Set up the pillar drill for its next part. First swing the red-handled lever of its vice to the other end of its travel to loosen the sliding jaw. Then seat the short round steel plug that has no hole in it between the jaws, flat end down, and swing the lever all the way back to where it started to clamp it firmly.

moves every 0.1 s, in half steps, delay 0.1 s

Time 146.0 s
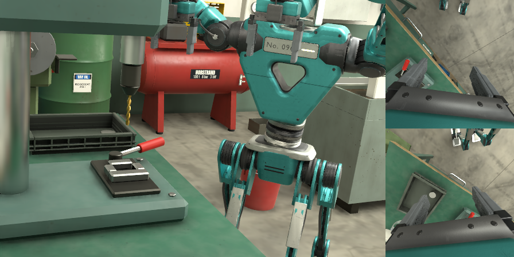C517 R495558625500600500593500464094e471507695 L554549572500600500593500464094e627506576

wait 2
R493500502499504499500
R483502501496512499500
R473504502494518500500
R466504504493524499500
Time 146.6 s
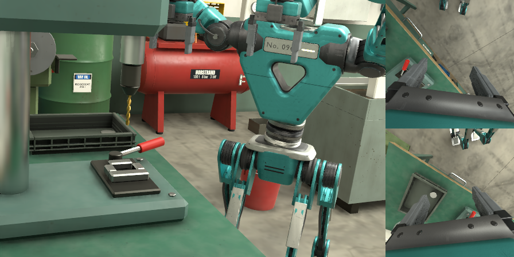C517 R493559625501600498592499460094e471508696 L554549572500600500593500464094e627506576

R458508504491530495500
R452516505490534493500
R448522503490538493500
R449528502491542492500
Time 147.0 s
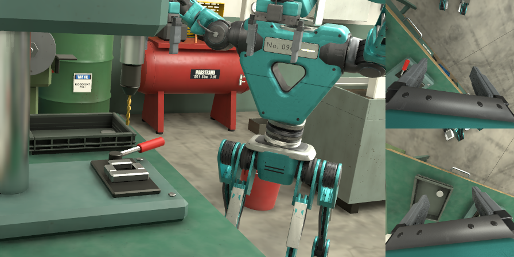C517 R484561626503600491581493442094e467517702 L554549572500600500593500464094e627506576

R453538497491542489500
R457546490492542488500
R465552481495542487500e477584492
R478558471498540487500e475588477
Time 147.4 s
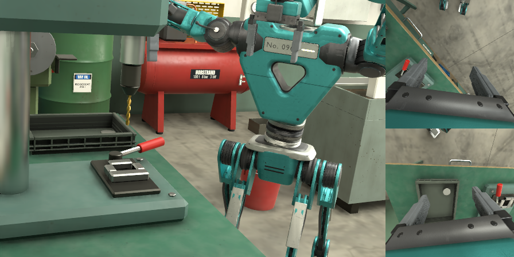C517 R473570625508598482553481418094e460539704 L554549572500600500593500464094e627506576

R490562458498536487500e477588460
R501560446501532490500e481584444 Le500500500
R513554436501528493500e485576428
R528548420501526499500e487566411
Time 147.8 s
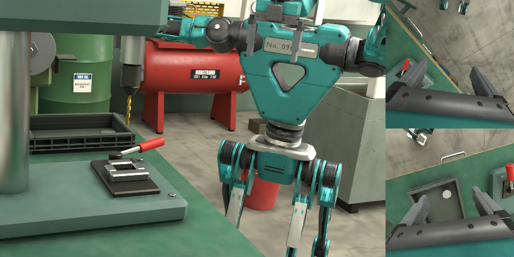C517 R471583615512597479529477407094e456557693 L554549572500600500593500464094e627506576

R540542417503522503500e494550401
R544528418502518507500e499532401
R549518418500516511500e505518398
R552508420498514517500e512506396
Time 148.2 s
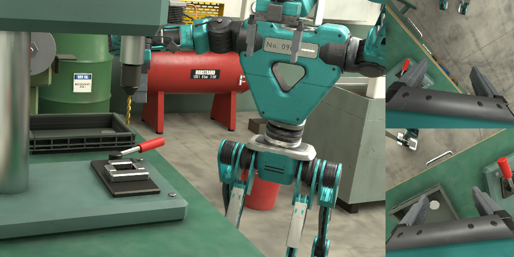C517 R478591599507598480515479403094e456564676 L554549572500600500593500464094e627506576

R551498425495512520500e515488405
R548490430491510522500e520478412
R546484436489510523500e524472416
R541480445488508524500e526468426
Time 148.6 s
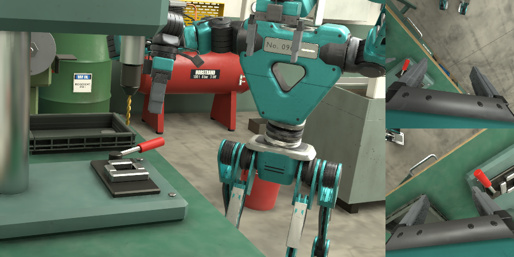C517 R490591582491597477509477403094e459563654 L554549572500600500593500464094e627506576

R535478453488508524500e523470440
R531478461487506520500e525470447
R524480468489504517500e520470461 Le500500500
R519484477491504513500e517474470
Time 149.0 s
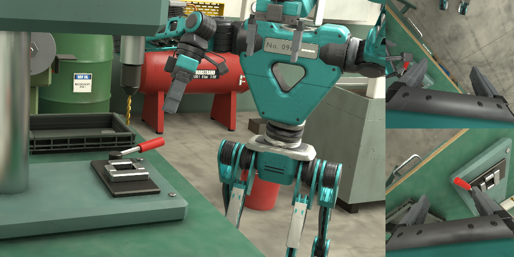C517 R498586570470590469508470405094e466554637 L554549572500600500593500464094e626506576

R512488484492502509500e512480481
R507494493497500506500
R501496496499500501500
R501500499
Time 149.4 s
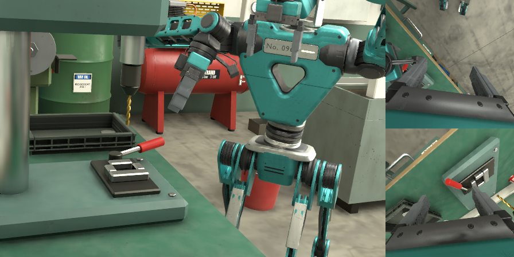C517 R501583567464587466508466406094e467552635 L554549572500600500593500464094e626506576

R500500500
hold
R500500500500502500497
R499502499497510497500e497496500
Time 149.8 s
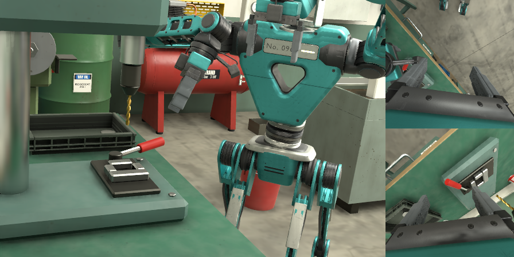C517 R501583567464587465508466406092e467552635 L554549572500600500593500464094e626506576

R497504497491522492489e497488503
R494508495482542484500
R493512493474560475491
R490514490469572471500
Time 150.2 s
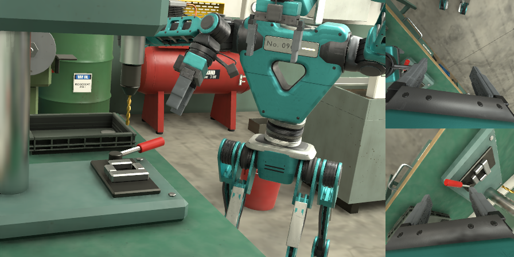C517 R500584566464587466482457411077e467551635 L554549572500600500593500464094e627505576

R490512490468578470497
R490512490466578469500
R490512490466578469500
R490514490468580467500
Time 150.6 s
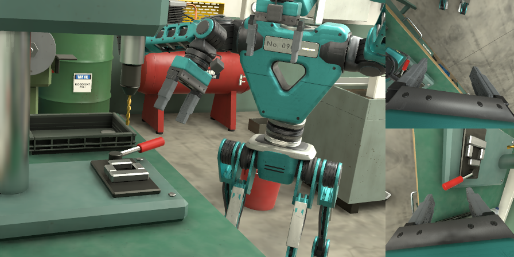C517 R497587564464587465424451458070e468558635 L554549572500600500593500464094e627505576

R490514490468580467493e500512500
R490512490466580469500
R490512490468580470490
R490514490468578470500e503512500
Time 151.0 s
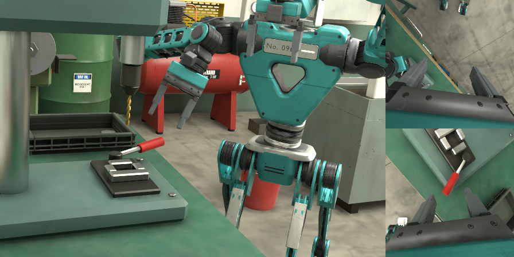C517 R495590562464587466407467514059e468561635 L554549572500600500593500464094e627506576

R488516489468576470492e499506504
R484528485471568473500e502518504
R480544481477554478500
R478550480487532488500
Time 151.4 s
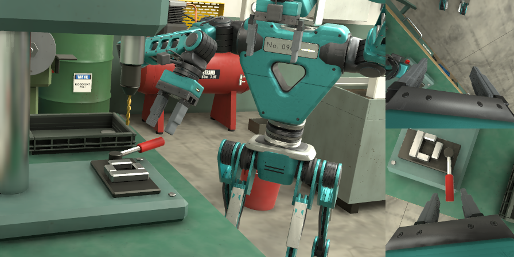C517 R491597559464587466427497569047e469566635 L554549572500600500593500464094e627506576

R480548481
R484538485
R488528489499500501460
R493514493500500500460
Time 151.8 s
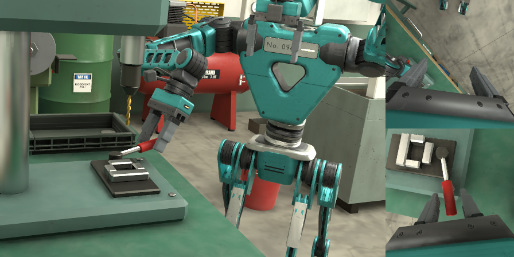C517 R488605555464587466431499572047e469569636 L554549572500600500593500464094e627506576

R497504497500500500460
R500500500500500500460
R501500501500500500464
hold
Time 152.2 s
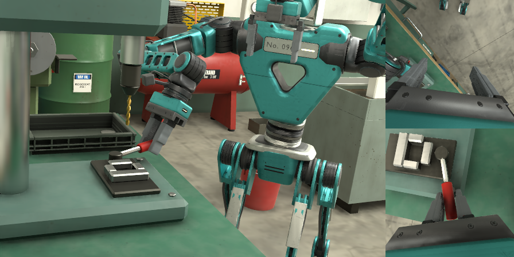C517 R488606555464587466431500572025e470570636 L554549572500600500593500464094e627506576

hold
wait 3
R493500507500488500500
R486500512500476500500
R475500521500466500500
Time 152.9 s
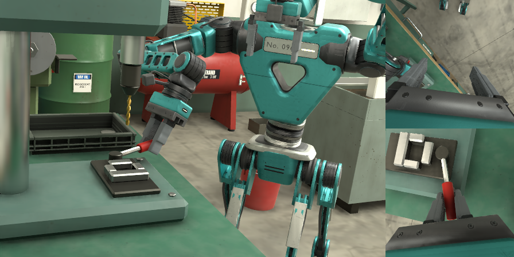C517 R487606555466586463427500568025e468570638 L554549571500600500593500464094e627506576

R461500530500456500500
R453500530501446501500
R449500526501444501500
R447500519500440500500
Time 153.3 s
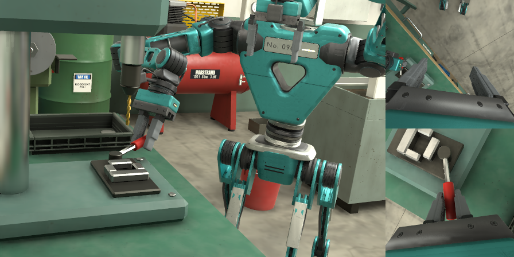C517 R481606560481587454408500539024e460568653 L554549572500600500593500464094e627506576

R444500513500438500500
R442500506500438500500
R445500501499440501500
R450500495499446501500
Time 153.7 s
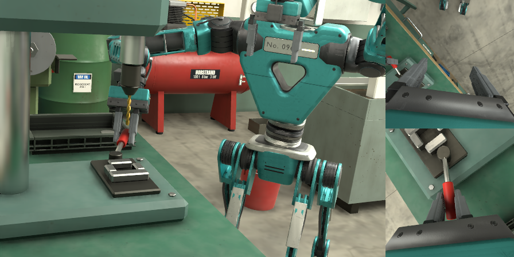C517 R470606562505587450400501492024e457566662 L554549572500600500593500464094e627506576

R457502493500454503500
R466502493500464503500
R474502492499474501500
R483502495500486500500
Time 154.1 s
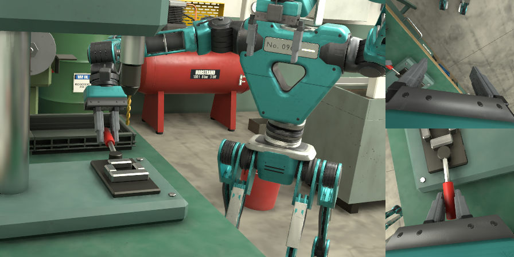C517 R463606560520587454408500460024e458566658 L554549572500600500593500464094e627506576

hold
hold
R494502500500502500511
hold
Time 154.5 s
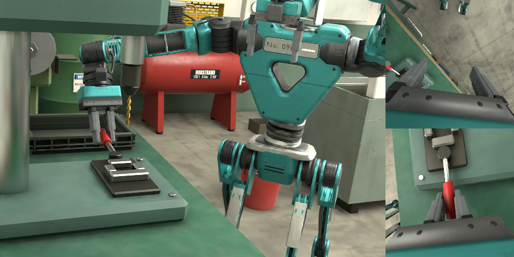C517 R462606560522587455410500456024e459566657 L554549572500600500593500464094e627506576

hold
R499500499
R500498500499500501512
R499490501
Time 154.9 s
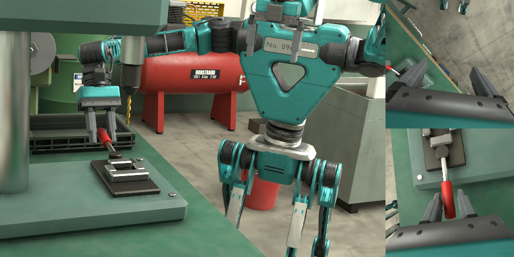C517 R461606560522587455410500457039e458566657 L554549572500600500593500464094e627506576

R496478507
R495456514
R492442526499500499506
R492446550493500496500
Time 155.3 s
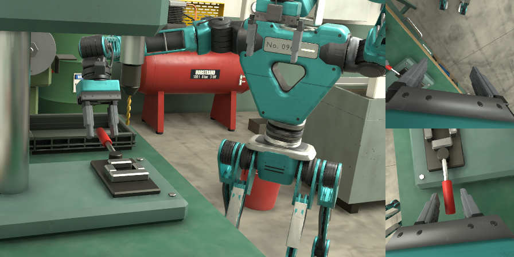C517 R460599562521586454410499457051e457563660 L554549572500600500593500464094e627506576

R493462575486498492505
R492482591483498489500
R495498594480498489500
R495508594480498489500
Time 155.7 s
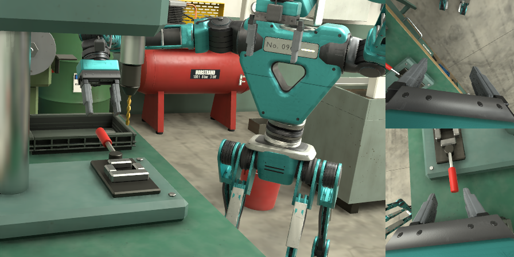C517 R458592579526579445410500457058e455559685 L554549572500600500593500464094e627506576

R495516594480498489500
R495526591480496489500
R495532588480496489500e530444580
R494530577484500491500e528460558
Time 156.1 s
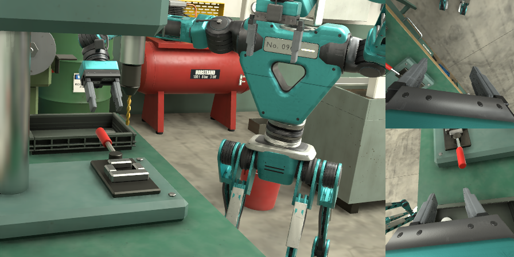C517 R457596597532569435411500455058e459549703 L554549572500600500593500464094e627506576

R495528564486500492500
R497522544490498496500
R500514527494498497500
R500506511
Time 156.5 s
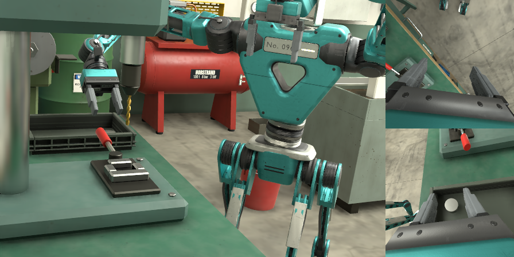C517 R456602612536560428411499455058e464542714 L554549572500600500593500464094e627506576

hold
R500500500
hold
R500500500500500500497
R503508497
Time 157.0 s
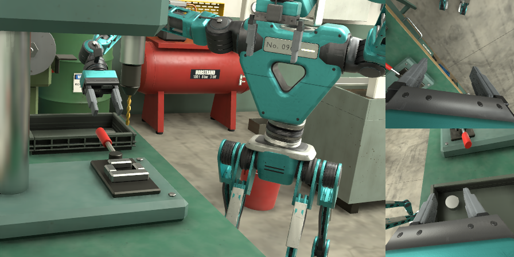C517 R456603613536559428411500455058e465542714 L554549572500600500593500464094e627506576

R504518493
R508530488500500500496
R508538486500500500495
R505538488
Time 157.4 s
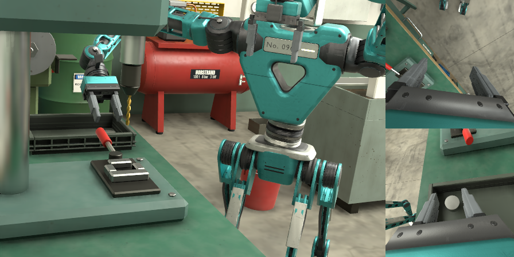C517 R457608611537559428411500455050e463543712 L554549572500600500593500464094e627506576

R503532494
R501526499
R500518500
R500510500
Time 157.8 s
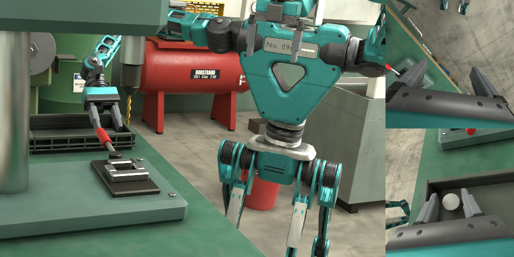C517 R458614610537559428411500455050e462546709 L554549572500600500593500464094e627506576

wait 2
R500500500500500500460
R500500500500500500460
R500500500500500500460
R500500500500500500460
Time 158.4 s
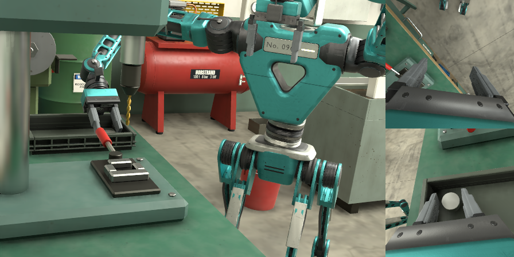C517 R458615609537559428411500455049e461546709 L554549572500600500593500464094e627506576

R500500500500500500460
hold
hold
hold
R500488500
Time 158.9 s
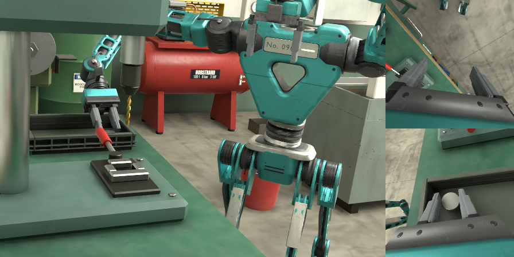C517 R458615609537559428411500455039e461546709 L554549572500600500593500464094e627506576

R500472500
R500444500
R501420499
R507408484500506500500
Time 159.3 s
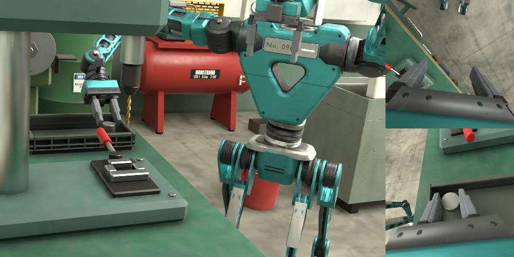C517 R458604609536559428411500455039e463543712 L554549572500600500593500464094e627506576

R513412463501514499500
R522438438503522500500
R530466418503530500500
R530484415500532500500
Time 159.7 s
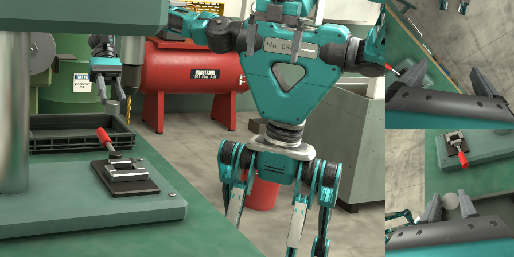C517 R461591600527561426406500466039e463541712 L554549572500600500593500464094e627506576

R528490423500528500500
R527494427501528499500
R528498423500530500500
R530498415497530500500
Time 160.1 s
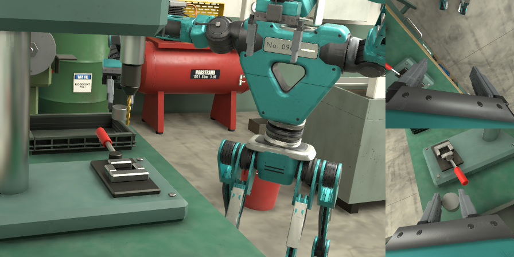C517 R468590582510562422401500487039e458550700 L554549572500600500593500464094e627506576

R531500408497532500500
R532504404499534499500
R536508402497534500500
R536510402496532502500e535560369
